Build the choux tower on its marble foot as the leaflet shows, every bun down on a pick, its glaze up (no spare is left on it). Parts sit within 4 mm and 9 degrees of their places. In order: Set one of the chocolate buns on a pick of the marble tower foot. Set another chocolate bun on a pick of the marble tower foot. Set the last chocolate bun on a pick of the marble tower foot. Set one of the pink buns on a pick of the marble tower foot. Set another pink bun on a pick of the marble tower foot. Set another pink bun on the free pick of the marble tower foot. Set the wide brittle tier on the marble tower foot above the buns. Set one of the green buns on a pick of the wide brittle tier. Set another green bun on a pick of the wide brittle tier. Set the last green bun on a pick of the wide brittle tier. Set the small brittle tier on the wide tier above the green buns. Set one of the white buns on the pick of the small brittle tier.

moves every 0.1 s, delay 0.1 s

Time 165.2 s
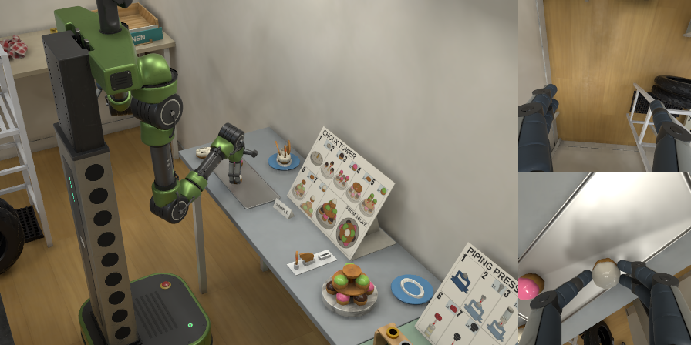C534 R479848766500600500486500401034t500475645i512526646m488526647e426826687 L327847912500600500413500451126t500575645i512426647m488426647e359807837

R525482457500506500500
R530485449500507500500
R532486445500508500500
R532488444499508500500
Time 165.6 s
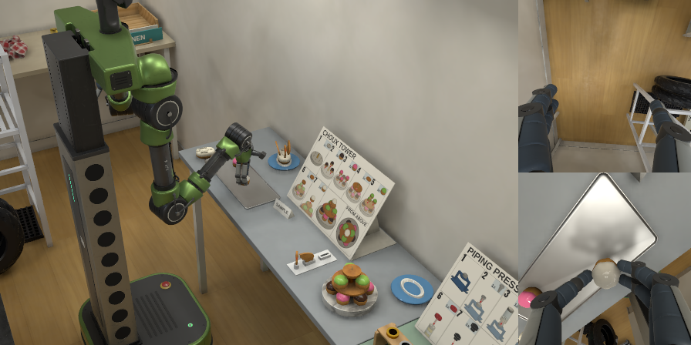C534 R489842750499600501477501403034t500475645i512526646m488526646e425826686 L327847912500600500413500451126t500575645i512426647m488426647e359807837

R532488443499508500500
R533488443499509500500
R533488443499509500500
R533488443499509499500
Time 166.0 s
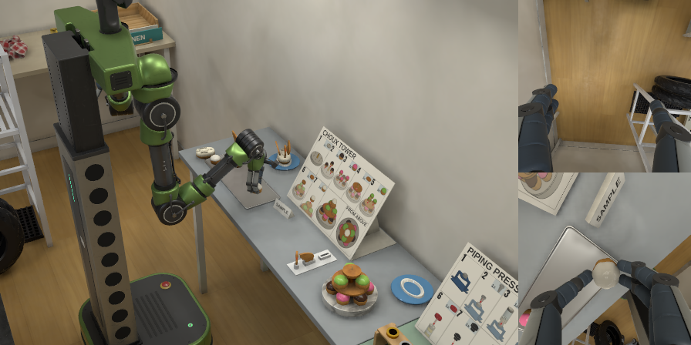C534 R501838731499600501467500406034t500475645i512526646m488526646e426826687 L327847912500600500413500451126t500575645i512426647m488426647e359807837

R533488443499508499500
R533489443499508500500
R533489443500508500500
R533489443500508500500
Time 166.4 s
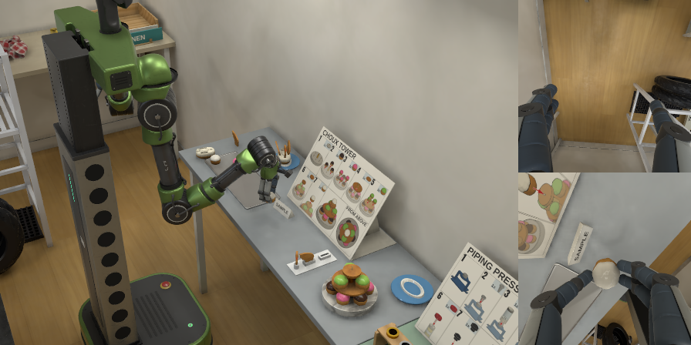C534 R513834711499600501458500409033t500475645i512526646m488526646e434825687 L327847912500600500413500451126t500575645i512426647m488426647e359807837

R533488443499509500500
R533488443499509500500
R533488443499509500500
R533488443499508499500
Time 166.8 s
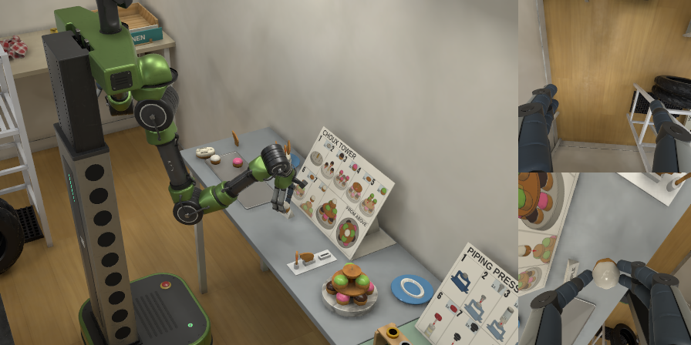C534 R526830691499600501448500415033t500475645i512525646m488526646e446823683 L327847912500600500413500451126t500575645i512426647m488426647e359807838

R533488444499508499500
R532488444500508500500
R532488443500509500500
R532488443500509500500
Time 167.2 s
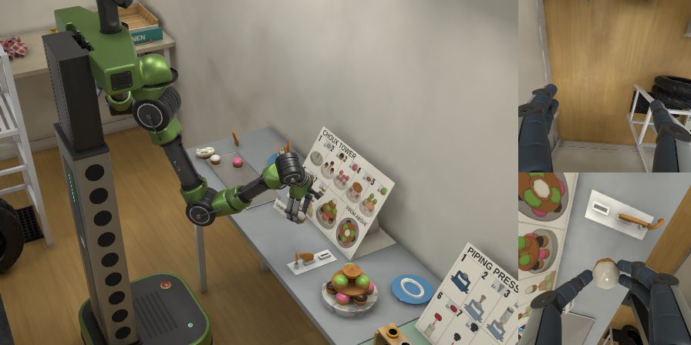C534 R538826671499600501440500420033t500476645i512525646m488526646e459819676 L327847912500600500413500451126t500575645i512426647m488426647e359807838

R533488443499509499500
R533488444499508499500
R533488444499508500500
R532488444500508500500
